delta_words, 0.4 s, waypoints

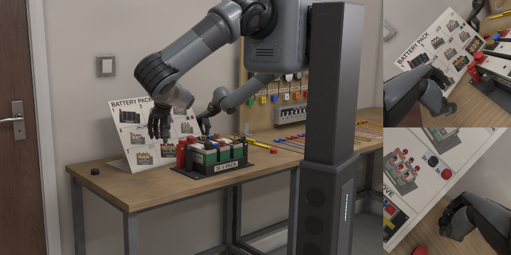R 47 481 1990, 1 100 0, -78 0 63, 24, tips 16 25 124, 25 66 125, 6 65 125, -14 58 121. L -108 384 1565, -1 100 1, 38 1 -93, 45, tips 17 -16 124, 26 -77 125, 6 -78 124, -15 -77 121. Base. Camera 538, 0 22 98, 100 0 0

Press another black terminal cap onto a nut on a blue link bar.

R right 2 up 114 near 8 tipaway 0 close 15t501512497i499493498m500496498r499501500 L near 1 tipaway 0 close 1t500500500i500500500m500499500r500500500 B500500500
